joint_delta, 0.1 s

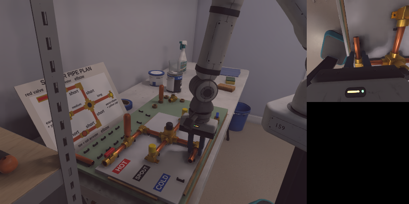R joints 28 41 131 -4 8 -56, 391 -181 72, -1 -1 -100, 53 -85 0, 23. Torso joints 548. Base. Camera 832 246 509, -49 -77 -40, -85 52 3

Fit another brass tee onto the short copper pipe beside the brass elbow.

R501495501501504498506
